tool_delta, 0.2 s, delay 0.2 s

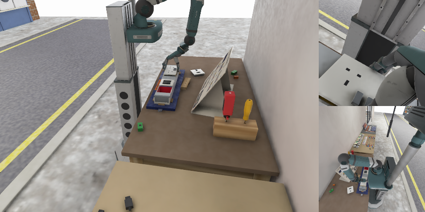R 66 606 1414, -6 96 -26, -98 -1 21, 82, tips 15 -2 125, 23 97 127, 6 93 126. Base. Camera 688, -2 54 84, 100 3 0

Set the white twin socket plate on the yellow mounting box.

R499500503500500500485t502513502i500498501m500492500 B500500500
